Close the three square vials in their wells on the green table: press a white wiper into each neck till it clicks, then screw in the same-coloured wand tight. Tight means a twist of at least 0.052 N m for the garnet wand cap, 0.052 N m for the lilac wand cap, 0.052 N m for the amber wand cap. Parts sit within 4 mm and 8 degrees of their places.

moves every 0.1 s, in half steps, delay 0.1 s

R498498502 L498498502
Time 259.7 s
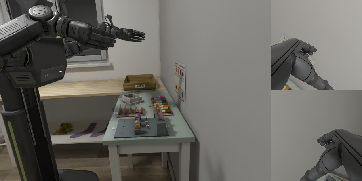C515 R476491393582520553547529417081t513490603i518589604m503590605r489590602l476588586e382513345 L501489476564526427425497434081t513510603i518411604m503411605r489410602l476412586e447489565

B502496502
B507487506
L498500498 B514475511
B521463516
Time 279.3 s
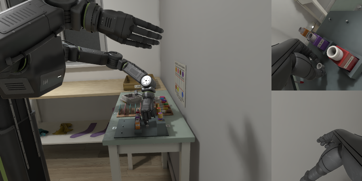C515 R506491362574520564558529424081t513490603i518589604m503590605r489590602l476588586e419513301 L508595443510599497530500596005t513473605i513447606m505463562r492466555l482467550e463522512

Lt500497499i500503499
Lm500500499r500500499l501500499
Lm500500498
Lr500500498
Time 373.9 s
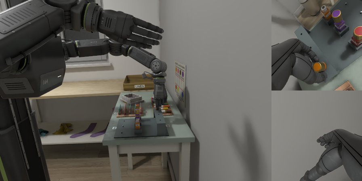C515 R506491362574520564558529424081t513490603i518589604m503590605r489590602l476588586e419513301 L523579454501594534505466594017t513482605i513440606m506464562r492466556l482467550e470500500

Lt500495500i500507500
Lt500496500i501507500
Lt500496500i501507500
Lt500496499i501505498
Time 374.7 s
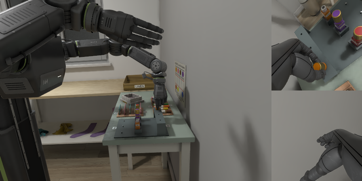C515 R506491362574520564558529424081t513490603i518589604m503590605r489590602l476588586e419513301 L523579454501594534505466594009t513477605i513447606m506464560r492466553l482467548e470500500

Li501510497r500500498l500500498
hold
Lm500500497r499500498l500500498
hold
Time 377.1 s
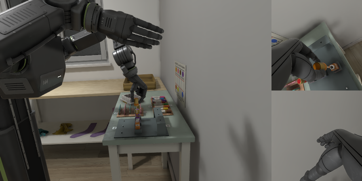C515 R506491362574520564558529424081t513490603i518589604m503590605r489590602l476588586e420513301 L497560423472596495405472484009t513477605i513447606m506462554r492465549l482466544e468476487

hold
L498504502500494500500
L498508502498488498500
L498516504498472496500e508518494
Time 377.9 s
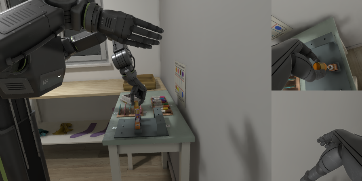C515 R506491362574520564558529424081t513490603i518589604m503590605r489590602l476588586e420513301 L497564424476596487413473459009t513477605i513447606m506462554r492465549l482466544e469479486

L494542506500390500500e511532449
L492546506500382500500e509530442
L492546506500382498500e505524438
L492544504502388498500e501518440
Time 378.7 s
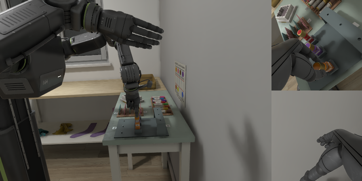C515 R506491362574520564558529424081t513490603i518589604m503590605r489590602l476588586e420513301 L496577424502596474500474404009t513477605i513447606m506462554r492465549l482466544e471487470

Le495492480
L498500502500494500500
hold
L498500502
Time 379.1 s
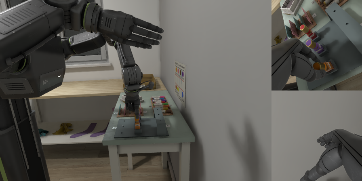C515 R506491362574520564558529424081t513490603i518589604m503590605r489590602l476588586e420513301 L496578424504596474510474404009t513477605i513447606m506462554r492465549l482466544e470486467

hold
L498500502500516500500e504510508
L500500502500542500500e505512520
L502500502500576500500
L504500502498610500500
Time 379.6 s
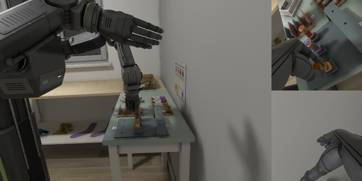C515 R506491362574520564558529424081t513490603i518589604m503590605r489590602l476588586e420513301 L496578424502596474503474404009t513477605i513447606m506462554r492465549l482466544e471486468

L504500498498632500500e505504546
L504500498498644500500e508518567
L504500496500648500500e509536583
L502500496500648498500e507550593
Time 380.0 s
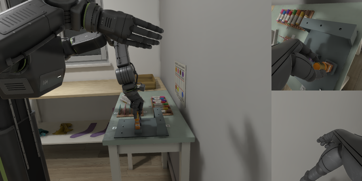C515 R506491362574520564558529424081t513490603i518589604m503590605r489590602l476588586e420513301 L496578424488596476452473416009t513477605i513447606m506462554r492465549l482466544e471487475

L502500494498648498500
L500500494498650498500t499491498r500499499l500499499
L498500494498650500500
L496500496500650500500e494504544
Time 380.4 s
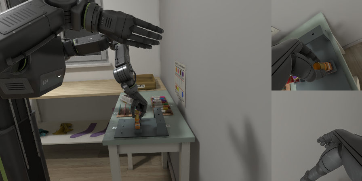C515 R506491362574520564558529424081t513490603i518589604m503590605r489590602l476588586e420513301 L497578423473596495405473487009t513477605i513447606m506462554r492465549l482466544e472493488

L496500496500650500500
L496500498498650500500
L496500498498650500500
L494500498498650500500
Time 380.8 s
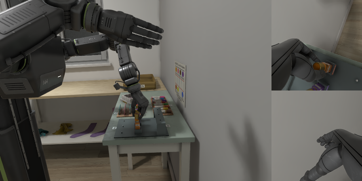C515 R506491362574520564558529424081t513490603i518589604m503590605r489590602l476588586e419513301 L496578423477596517426472561009t512477605i513447606m506462554r492464548l482465543e471493494

L492500500498650500500
L492500500498652502500e506562494
L490500501496652502500t502491498e505558482
L492500502496652502500e508548462
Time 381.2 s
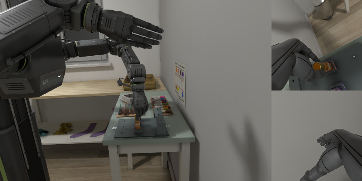C515 R506491362574520564558529424081t513490603i518589604m503590605r489590602l476588586e420513301 L496579423496596528493472596009t512477605i513447606m506462554r492464548l482465543e471501496

L492500504496652502500e509532450
L492500506498652502500e509526440
L492500506500652502500e508500432
L494500506500652500500e508474422
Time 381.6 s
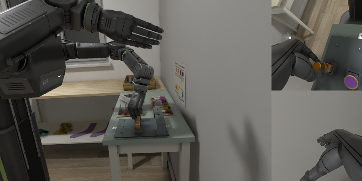C515 R506491362574520564558529424081t513490603i518589604m503590605r489590602l476588586e420513301 L496579423517596521566473571009t513477605i513448606m506462554r492464548l482465543e473507490

L496500508500652500500e505448414
L497500510500652500500t499490497i501508498e500446424
L499500510500652500500e498454430
L501500510502652500500e495464446
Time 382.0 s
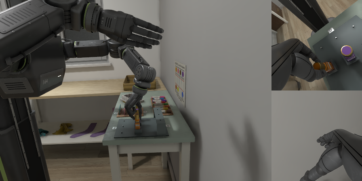C515 R506491362574520564558529424081t513490603i518589604m503590605r489590602l476588586e419513301 L496579423527596501596473500009t514477605i513448605m506462554r492464548l482465543e474502479

L501500510502642500500e496474458
L502500508502626500500e496476472
L502500506502594500500
L502500504502558498500
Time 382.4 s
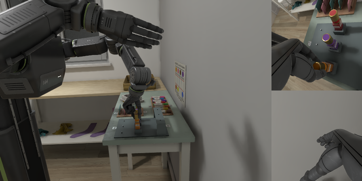C515 R506491362574520564558529424081t513490603i518589604m503590605r489590602l476588586e420513301 L496579423520596482569473432009t513477604i513447606m506462554r492464548l482465543e473496472

hold
hold
hold
hold
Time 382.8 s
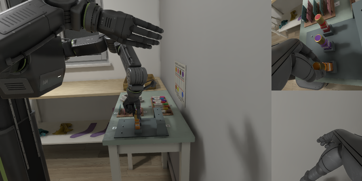C515 R506491362574520564558529424081t513490603i518589604m503590605r489590602l476588586e420513301 L496579424515596478550474417009t513476604i513447606m506462554r492464548l482465543e473495471

L498500502500498500500t500493498i501507498
Lt500498500i500502500
L500500502500496500500t500501500i500499500
L500500500498492500500t500501500i500499500
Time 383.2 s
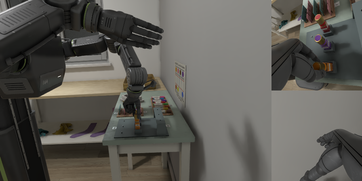C515 R506491362574520564558529424081t513490603i518589604m503590605r489590602l476588586e420513301 L496579424515597479550474417010t513477605i513447606m506462554r492464548l482465543e473495471

L498500500498468500500t500502500i500498500
L496500500498440498500t500502500i500497500
L496498498498406498500t500505500i500493500m500500501r500500501l500500501e502510508
L496498498498380498500t500504500i500494499m500501504r500501504l500501503
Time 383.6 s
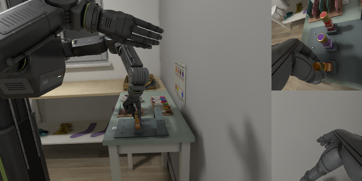C515 R506491362574520564558529424081t513490603i518589604m503590605r489590602l476588586e420513301 L496579423519596481565473429014t513479605i513444606m506462554r492464548l482465543e473496471

L496498498498362500500t500502500i500496499m500501506r500501503e503508524
L496498496498354500500i500499500m500501506r500500503l501502503
L496498496498352500500r500500503l501501503
L498498496498352498500i500501500l501501502e501516560
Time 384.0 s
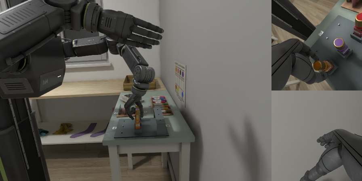C515 R506491362574520564558529424081t513490603i518589604m503590605r489590602l476588586e420513301 L496579423528596498596472491018t513482605i513439605m506464561r492465552l482467547e473497475

L498498498498352498500m499500501e500522568
L500498498498350498500r500500501l500500501
L502498498498350498500l500500501
L502498498498350500500r500501501
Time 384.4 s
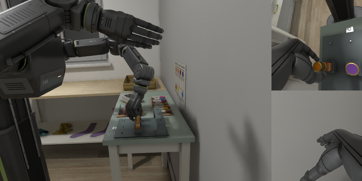C515 R506491362574520564558529424081t513490603i518589604m503590605r489590602l476588586e420513301 L496579423522596519572471563018t513482605i513440605m505464562r492465554l482467549e473499485

L502498498498350500500l500500501
L502498500498350500500e491454518
L504496500498350500500r500500501e491462516
L504498502498350500500e495488518
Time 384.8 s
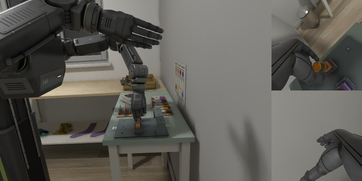C515 R506491362574520564558529424081t513490603i518589604m503590605r489590602l476588586e419513301 L496579423501595530502470595018t513482605i513440605m505464562r492466555l482467550e472493490

L504496502498350498500e497496512
L504498502498350498500
L504498502498350496500
L504498504498348496500e504492468
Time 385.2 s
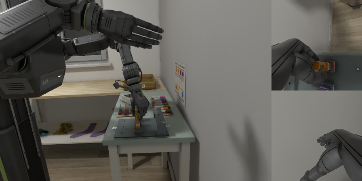C515 R506491362574520564558529424081t513490603i518589604m503590605r489590602l476588586e420513301 L496579423479595522433470568018t513482605i513440605m505464562r492466556l482467550e471491492

L504496506498348496500e506508470
L502496508498348496500
L500498508500348498500
L498498508500350498500e506516456
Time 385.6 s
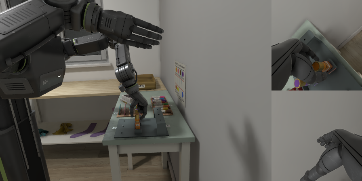C515 R506491362574520564558529424081t513490603i518589604m503590605r489590602l476588586e420513301 L496579423471596502405471506018t513482605i513440605m505464562r492466556l482467550e472491488

L496500508500350498500e505512450
L494500508502350498500e501496438
L492500506502350500500e498486434
L492498506502352500500e496482434
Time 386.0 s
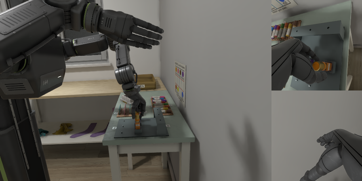C515 R506491362574520564558529424081t513490603i518589604m503590605r489590602l476588586e420514301 L496579424479596480430471435018t513482605i513440605m505464562r492466556l482467550e473493481

L492498504502368500500e493480442
L494498504502390500500e494488456
L494498502500426500500
hold
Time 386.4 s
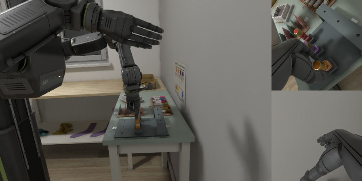C515 R506491362574520564558529424081t513490603i518589604m503590605r489590602l476588586e420513301 L496579424499596472499472404018t513482605i513440605m505464562r492466556l482467550e472490472

hold
hold
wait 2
L500498502500502500500t500495500i500505500
L502498502
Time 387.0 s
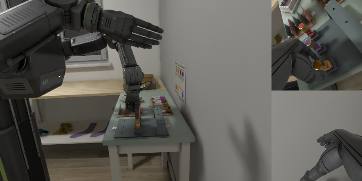C515 R506491362574520564558529424081t513490603i518589604m503590605r489590602l476588586e420513301 L496579423502596471510471405018t513482605i513440605m505464562r492466556l482467550e472490470

L502498502500504498500t500495500i500505500
L500498502500504498500t500495500i500505500
L498500502500506500500t500496500i500505500
L498500502500510500500t500500499i500502500
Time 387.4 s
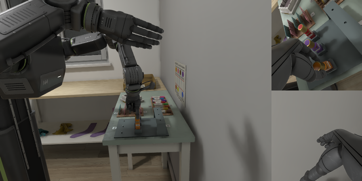C515 R506491362574520564558529424081t513490603i518589604m503590605r489590602l476588586e420513301 L496579424502596472508472405010t513477605i513444606m505464562r492466556l482467550e472489470

L500500502500534500500t500495498i501507498r500500499
L502500502500564500500t501489497i502512496m500500498r500500497l500500498
L504498500500600500500t501485496i502515495m500500497l501500498
L504498500500630500500i502513495
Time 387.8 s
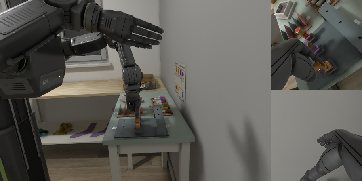C515 R506491362574520564558529424081t513490603i518589604m503590605r489590602l476588586e420513301 L497579424498596472494472404009t513476604i513447605m505464562r492466555l482467550e472489471

L502498498500648500500t501485495i502514495m500500497r500500498l501499498e501496548
L502500496498656500500r500500498e506522572
L500498494498660500500m500500497r500500498l500500498e507548593
L500498496498660500500t501486496r500500498l500500498e503552596
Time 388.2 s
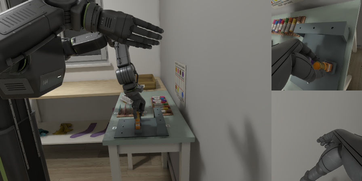C515 R506491362574520564558529424081t513490603i518589604m503590605r489590602l476588586e420513301 L497579423479596481431472434007t513475604i513447605m505464558r492466552l483467547e472488477

L500498496498660500500
L498500496500660500500m500500498r500500498l500500498
L496500496500660500500e493510548
L494500496498660500500
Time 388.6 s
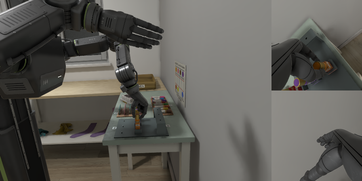C515 R506491362574520564558529424081t513490603i518589604m503590605r489590602l476588586e420513301 L497579423471596504405471511007t513475604i513447605m505464556r492466550l482467545e472495490

L494500498498660500500m500499498r499499498l500499499
L494500500498660500500
L494500500498660502500
L494500502498660502500
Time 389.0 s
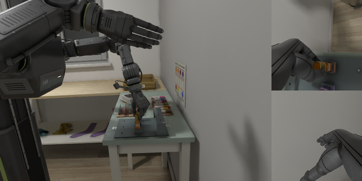C515 R506491362574520564558529424081t513490603i518589604m503590605r489590602l476588586e420513301 L496579423482595523439470574008t513475604i513447605m505463554r492466548l482466544e471497495

L492500502496662502500e505556486
L492500504496662502500e506548472
L492498504498664502500e509532452
L492498506498664502500e509518442
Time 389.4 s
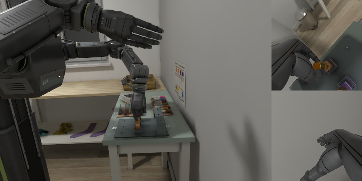C515 R506491362574520564558529424081t513490603i518589604m503590605r489590602l476588586e420513301 L496579423508596528527471592008t513475604i513447605m505463553r491465547l482466543e472505495

L494500506498664502500e510500432
L496500506498662502500e510476424
L498500508500662500500e507458418
L500498508500662500500e503446418
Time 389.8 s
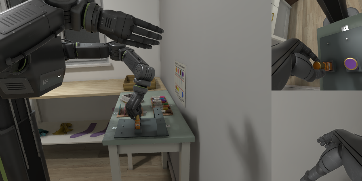C515 R506491362574520564558529424081t513490603i518589604m503590605r489590602l476588586e420513301 L496579423526596510589472537008t513475604i513447605m505463553r491465547l482466543e473506486

L502498508500662500500e498450430
L502500508502658500500e497466446
L504500508502642500500e496476464
L504498506502618500500e497484476
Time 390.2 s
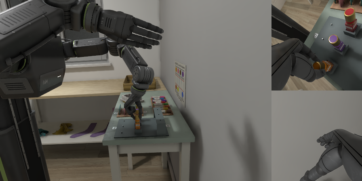C515 R506491362574520564558529424081t513490603i518589604m503590605r489590602l476588586e420513301 L496579423525596486585472456008t513475604i513447605m505463553r491465547l482466543e473499475

L502500506500580498500t499486495r500499499l500499499
L500498504500544498500
hold
hold
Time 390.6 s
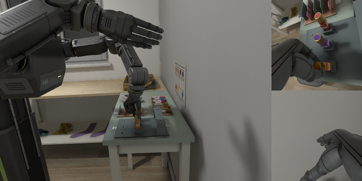C515 R506491362574520564558529424081t513490603i518589604m503590605r489590602l476588586e420513301 L496579424514596476551472419008t513475604i513447605m505463553r491465547l482465543e473496473

hold
hold
L500500500500498500500t500493498i501507498
Lt500501500i500501500
L498500500500496500500i500499500
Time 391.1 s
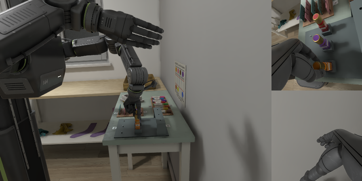C515 R506491362574520564558529424081t513490603i518589604m503590605r489590602l476588586e420513301 L496579424514596476549472418008t513475604i513446605m505463553r491464547l482465542e473496473

L496498502500492500500t500502500i500499500
L494498502500468498500t500502500i500498500
L494498502500440498500t500503500i500497500e502510504
L494500500498404498500t500503500i500496500e502508508
